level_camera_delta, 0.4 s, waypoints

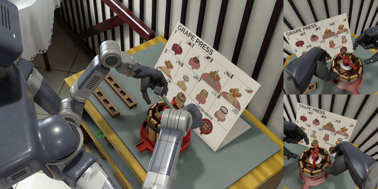R 124 940 723, -24 91 34, 82 0 57, 34, tips 15 13 125, 15 81 126, 6 43 74, -10 40 66, -21 39 60. L 53 940 826, 24 91 -35, -82 0 -57, 35, tips 15 -13 124, 15 -81 126, 6 -44 75, -10 -40 66, -21 -39 59. Base. Camera 1143, 0 75 66, 100 0 0

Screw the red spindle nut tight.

R501498497500500500495t499504499i500495499m500499500r500500500l500500500 L498498502500500500494t500496500i500504500m500500500r500500499l500500500 B500500500
